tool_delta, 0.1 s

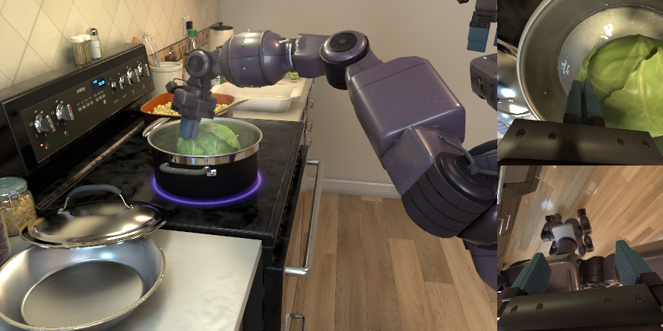R 540 169 1075, 0 100 0, 83 0 56, 94. L -149 397 1102, -25 95 -16, 80 30 53, 4. Camera 520, 0 40 92, 100 -1 0

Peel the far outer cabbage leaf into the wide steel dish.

R501500500 L501503505515499500498
